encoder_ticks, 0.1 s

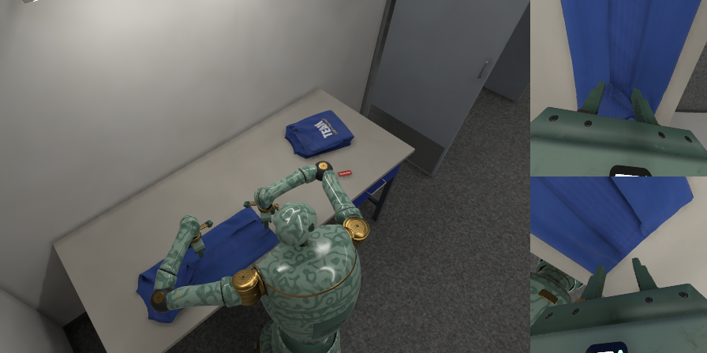R joints 110 15 -97 107 126 -101 55, 434 -7 890, -1 -1 -100, 92 -38 0, 48. L joints 82 72 -57 123 139 -131 8, 426 337 924, -1 0 -100, -100 -3 1, 48. Torso joints 219. Base. Camera -379 385 2342, 57 -28 -77, -47 -88 -3
3303,2214,948,3260,3486,899,2672,48,2977,2864,1396,3445,3625,561,2144,48,219,0,0,2048

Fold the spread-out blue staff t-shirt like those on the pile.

3325,2219,935,3286,3492,920,2753,48,3015,2766,1373,3401,3642,508,2131,48,219,0,0,2048
